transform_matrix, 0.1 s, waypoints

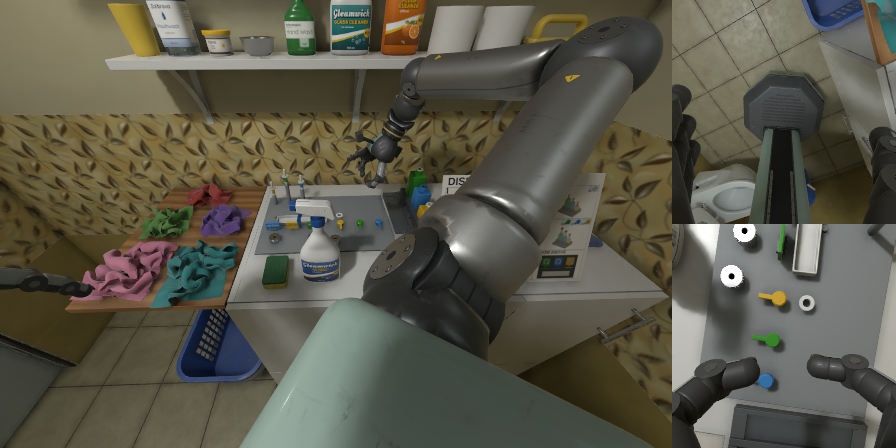R 316 -646 1034, 33 26 -91, 71 -71 6, 31, tips 0 -26 129, 23 102 129, 0 23 130, -23 102 129. L 485 29 1132, 0 0 -100, 0 -100 0, 126, tips 0 76 145, 23 -74 147, 0 -74 147, -23 -74 147. Base. Head -61 42. Camera 94 -75 1406, 36 -64 -68, -87 -49 0
right matrix: 0.625 0.706 0.334 0.316 0.659 -0.706 0.260 -0.646 0.419 0.057 -0.906 1.034; gripper: 0.031; thumb: 0.000 -0.026 0.129; index: 0.023 0.102 0.129; middle: 0.000 0.023 0.130; ring: -0.023 0.102 0.129
left matrix: 1.000 0.000 -0.001 0.485 0.000 -1.000 0.002 0.029 -0.001 -0.002 -1.000 1.132; gripper: 0.126; thumb: 0.000 0.076 0.145; index: 0.023 -0.074 0.147; middle: 0.000 -0.074 0.147; ring: -0.023 -0.074 0.147
base: 0.000 0.000 0.000
head: -1.056 0.741

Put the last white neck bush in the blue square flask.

right matrix: 0.463 0.840 0.282 0.378 0.758 -0.540 0.366 -0.633 0.460 0.045 -0.887 0.964; gripper: 0.032; middle: 0.000 0.023 0.131
left matrix: 1.000 0.000 -0.001 0.484 0.000 -1.000 0.001 0.029 -0.001 -0.001 -1.000 1.132
head: -1.047 0.738
